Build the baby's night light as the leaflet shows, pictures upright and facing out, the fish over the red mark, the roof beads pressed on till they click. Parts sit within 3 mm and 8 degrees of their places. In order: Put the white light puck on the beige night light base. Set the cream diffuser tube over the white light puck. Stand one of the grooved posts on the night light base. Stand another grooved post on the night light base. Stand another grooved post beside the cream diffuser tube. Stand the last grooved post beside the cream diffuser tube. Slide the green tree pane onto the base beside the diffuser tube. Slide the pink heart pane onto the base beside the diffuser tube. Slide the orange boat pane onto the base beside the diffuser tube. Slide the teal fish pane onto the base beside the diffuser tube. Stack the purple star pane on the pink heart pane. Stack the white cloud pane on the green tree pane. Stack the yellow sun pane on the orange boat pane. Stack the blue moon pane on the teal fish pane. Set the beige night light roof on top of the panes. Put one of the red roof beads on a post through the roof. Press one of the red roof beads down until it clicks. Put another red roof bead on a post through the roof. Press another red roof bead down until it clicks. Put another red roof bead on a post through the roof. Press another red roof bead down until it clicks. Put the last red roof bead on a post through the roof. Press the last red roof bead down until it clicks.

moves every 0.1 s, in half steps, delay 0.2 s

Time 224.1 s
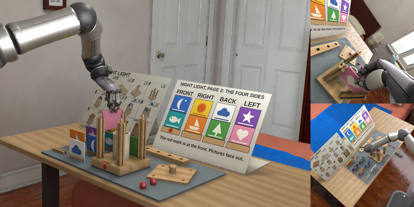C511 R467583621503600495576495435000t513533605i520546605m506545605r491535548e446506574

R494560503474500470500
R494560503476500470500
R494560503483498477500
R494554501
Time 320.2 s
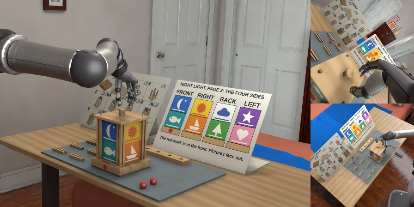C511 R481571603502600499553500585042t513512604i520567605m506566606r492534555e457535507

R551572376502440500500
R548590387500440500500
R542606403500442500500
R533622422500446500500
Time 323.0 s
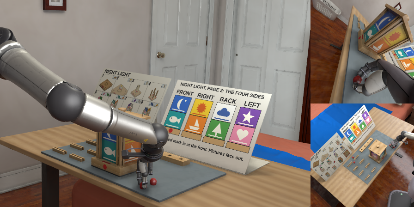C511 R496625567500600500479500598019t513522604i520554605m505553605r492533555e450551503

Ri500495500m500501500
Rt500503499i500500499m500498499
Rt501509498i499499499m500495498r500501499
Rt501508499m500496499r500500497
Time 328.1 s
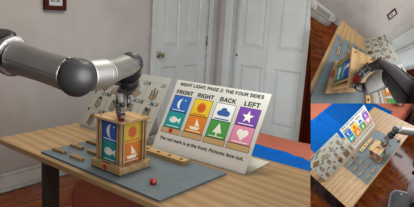C511 R477579595501600500480501598016t512523605i520552605m506551606r492536547e456537505

R498484500t500500499i500503500m500504500r500499502
R498490500t500501500r500499504
Rr500499504
Rt500501500r500499505
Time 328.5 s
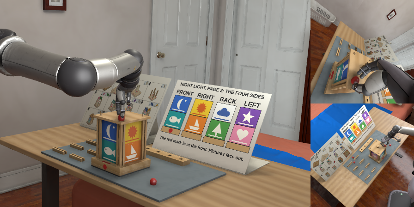C511 R477577595500600500480500598022t512521604i520556605m506556605r492535548e456537505

Rr500499504
Rr500499503
Rt500505500i500496500m500495500r500500502
hold
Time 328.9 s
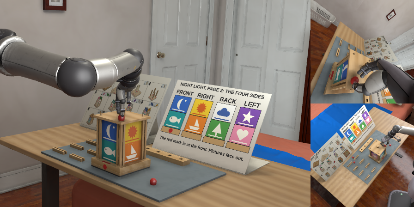C511 R477577595500600500480500598022t512522604i520556605m506557605r492534554e456537505

R498502502498500500500t500505500i500496500m500494500
R498506502t500504500i500495500m500494500
R498510502t500504500m500494500
R498514500t500504500i500495500m500494500
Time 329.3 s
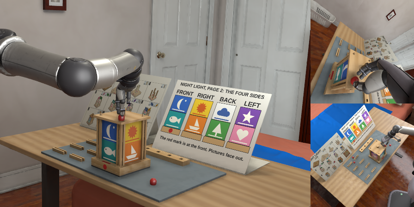C511 R477577595500600500480500598013t513526604i520553605m506552606r492534555e456537505

R498518500t500499500i500495500m500500499
R498522498t500500499i500495500
R500526498i500495500
R500524500t501512497i499498498m499494498
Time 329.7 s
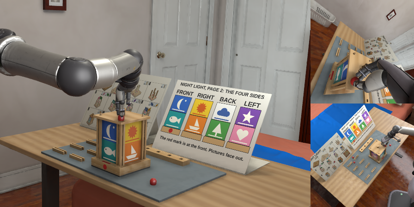C511 R476578595500600500480500598009t513526605i520546605m506548605r492534555e456537505

R500526500i498498498r500500498
R500530500i498498498
R502534500i499496499r500500498
R502500502r500500498
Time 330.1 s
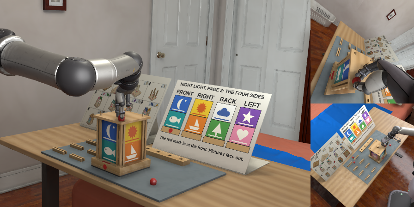C511 R476579595500600501480499598011t511525605i520547605m505550605r492534554e456537505

hold
R500486502500500500500t501514496i498495498m500492497
Rt501515496i498494498m500490497r500501499
Rt501516495m500490496r500501498
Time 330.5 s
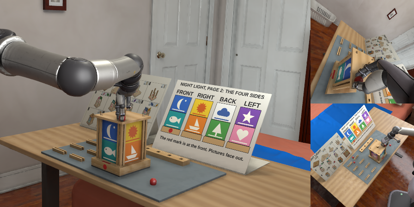C511 R477580595500600500480500598012t513524605i521547606m505551606r492534552e456537505

Rt501517495i498493497m500489495
Rt501519495r500500498
R500496500t500509498i499496499m500494498r500500499
R498490500t500500499i500501500m500500501r500500501
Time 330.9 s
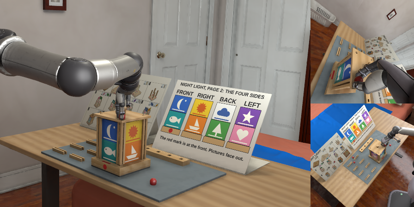C511 R476579595500600500480500598012t513524605i520547606m505551607r492535550e456537505

R498478498t500498500i500502500m500502500
R500462498t500498500i500503500m500503500
R516460486500510500500t500497500i500504500m500503499
R543476468500524500500t500493500i500511500m500508499r500499502
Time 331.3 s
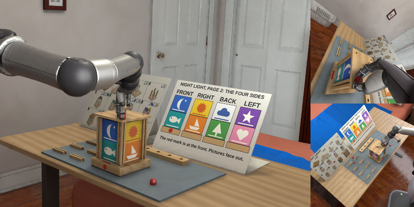C511 R477578595500600500480500598016t512522605i520549606m505553608r492535550e456537505

R570504447500540500500t500488499i500516499m500513498r500499503
R590536432500550500500t500492499r500499503
R595568426498552498500r500500502
R590596430498550498500m500502500r500500502
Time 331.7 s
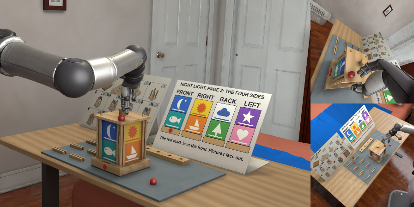C511 R482574591500600500490500600032t512516605i520560606m505561606r492534553e454537502

R577616440498544498500
R561632452500536498500e494520499
R543640466500526498500
R527638479500516498500
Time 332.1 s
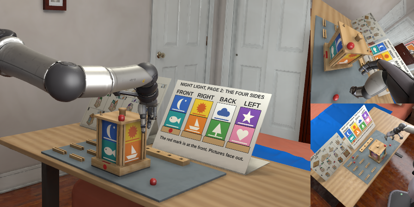C511 R498587580500600500519500598043t512512604i520567605m505567605r492534555e451539498

R514622490
R505594497
R500560498t500501500
R498530500
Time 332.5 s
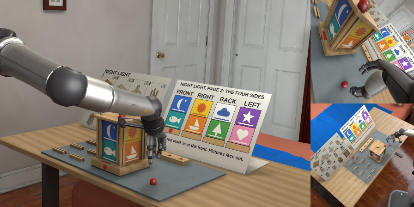C511 R504612575500600500530500595043t512511604i520567605m505567605r492534555e452542502

hold
R498502502
hold
hold
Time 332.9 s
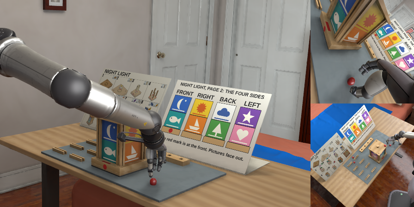C511 R504618575501600500530500595042t512512604i520567605m505567605r492534555e453543503

R498514502t500504500i500496500m500496500
R497528504500502502500t500505500i500495500m500495500
R497538504m500495500e506516515
R500536502t500504500i500496500m500495500
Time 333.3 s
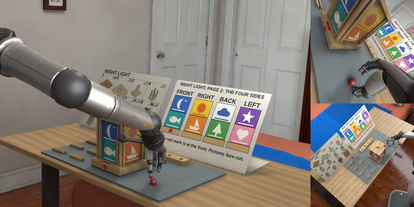C511 R504620575500600500530500595036t512515604i520564605m505564605r492534555e453544503

R498526502t500504500i500496500m500495500
Ri500496500m500495500
R498504500t500504500i500496500m500495500
Rt500504500i500496500m500495500
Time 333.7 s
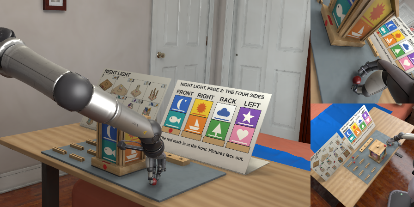C511 R504625575500600500531500595026t513519604i520559605m505558605r492534555e454546505

Rt500504500i500496500m500495500
Rt500504500i500496500m500495500
R498498502t500504500i500496500m500497500
Rt500499500i500496501m500500499
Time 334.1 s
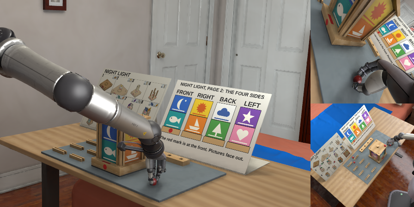C511 R504625575500600500531500595018t513523605i520554605m505553606r492534555e454546505

Ri500496500m500500499
Ri499494500
Rt500505499i499498499m500498500
Rt501511498i499498499m500496499r500500498
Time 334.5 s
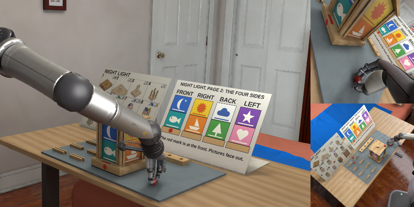C511 R504625575500600500531500595017t513522605i521551606m505553605r492534555e454546505

Rt501509498i500500499m500497499
Ri500498499r500500497
Rt500508498i499496499m500496499
Rt500508498m500495498r500500498
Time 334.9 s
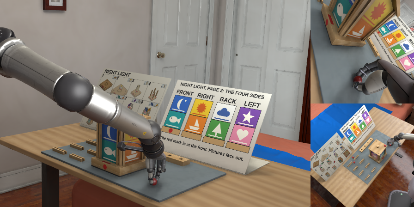C511 R504625575500600500531500595015t513524604i520551605m505552605r492534554e454546505

Rr500500498
Rr500500498
Rr500500498
hold
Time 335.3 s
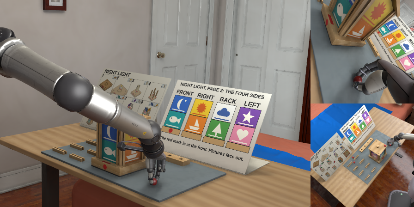C511 R504625575500600500531500595014t513524604i520550606m506552605r492534551e454546505

R498496502r500501498
R500480502
R498460502
R497428506
R494400511r500501499e491472477
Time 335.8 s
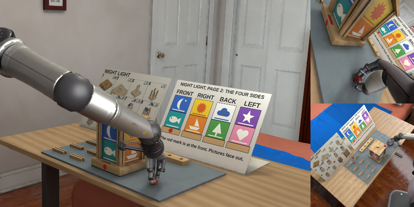C511 R504623575500600500531500595014t513524604i520550606m506552605r492535548e454545504

R493376523e491474479
R489364537t500509498e496478487
R484364556t500511497i499495498m499494497
R479370576t501512497
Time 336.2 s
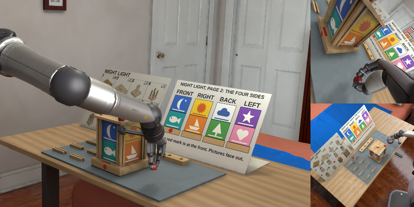C511 R503607577500600500531500595014t513524604i520550606m506552605r492536547e452540501

R475384595
R471396611t501508498i500497499m500496499
R470408619
R467418621
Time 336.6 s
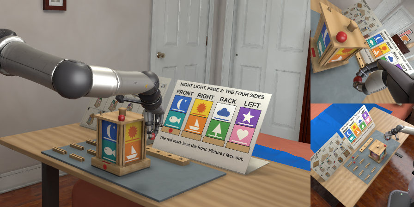C511 R501589587500600500531500595014t512524604i520550605m505552605r492536547e455537503

R471438611t500508498
R473462593
R482496560
R490520531
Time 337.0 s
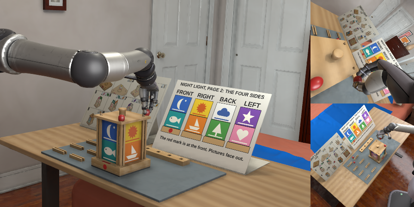C511 R496575606500600500531501595014t512524604i520550605m505552605r492536547e462532515

R495524509
hold
R498504500
hold
